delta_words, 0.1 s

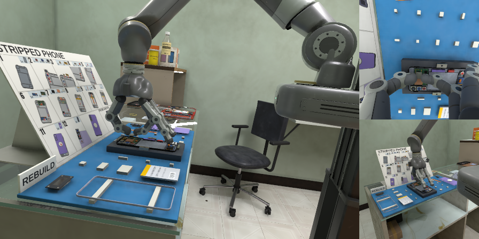R -123 195 647, 3 100 0, 99 -3 -11, 7, tips 0 -17 158, 30 117 164, 0 14 160, -30 116 164. Base. Camera 240, 2 21 98, 100 -10 0

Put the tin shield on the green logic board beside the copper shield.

R down 2 tipaway 0 close 3t500501499i500503498m500499499r500500500 B500500500
